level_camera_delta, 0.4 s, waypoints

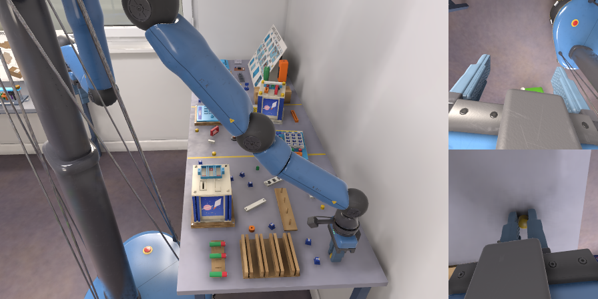R 332 838 586, 0 100 0, 2 0 -100, 16. L -620 653 1252, 0 100 0, 65 0 -76, 94. Base. Camera 846, 0 60 80, 100 0 0

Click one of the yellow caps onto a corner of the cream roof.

R474448521500500500484 L500500500 B500500500
